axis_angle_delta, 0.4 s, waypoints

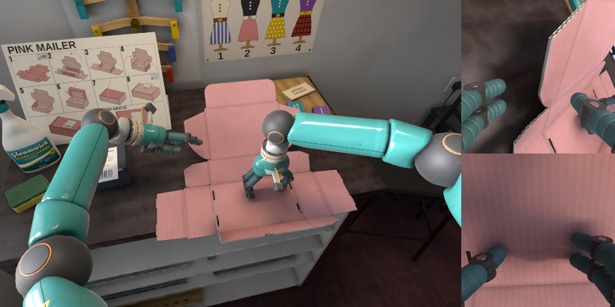R 541 -24 19, 0 1 -100, 4 100 1, 65, tips 0 -42 145, 12 41 146, -12 40 147. L 677 170 100, 22 -74 -63, -50 -64 58, 65, tips 0 42 146, 12 -40 146, -12 -40 147. Base. Camera 139 172 662, 64 -15 -75, -21 -98 1

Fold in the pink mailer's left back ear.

right position: -0.1 -0.2 -0.9; rotation: -0.93 0.37 0.00 1.1; gripper: 6.7; thumb: 0.0 0.0 0.1; index: 0.0 0.2 0.0; middle: 0.0 0.2 0.1
left position: -0.6 -5.5 0.1; rotation: 0.24 -0.62 -0.75 3.1; gripper: 6.5; thumb: 0.0 0.0 0.0; index: 0.0 0.0 0.0; middle: 0.0 -0.1 0.0
